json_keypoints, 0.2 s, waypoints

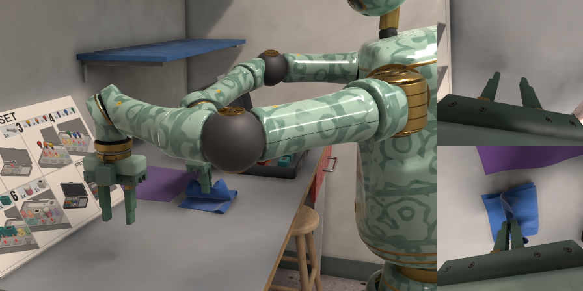R 518 50 49, 0 -23 -97, 0 -97 23, 6. L 590 352 91, -1 1 -100, -100 0 1, 41. Base. Camera 136 1093 469, 31 -91 -27, -95 -31 -1
{"right": {"points": [517.4, 78.1, 165.8, 517.9, 63.0, 46.1, 517.8, 37.9, 52.0]}, "left": {"points": [590.7, 350.7, 210.5, 559.3, 352.3, 90.8, 620.2, 352.1, 90.3]}, "base": [0.0, 0.0, 0.000]}

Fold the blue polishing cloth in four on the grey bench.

{"right": {"points": [516.8, 82.4, 160.3, 517.5, 66.1, 40.8, 517.6, 42.2, 46.5]}, "left": {"points": [590.4, 350.7, 210.6, 559.1, 352.2, 90.9, 619.9, 352.0, 90.4]}}
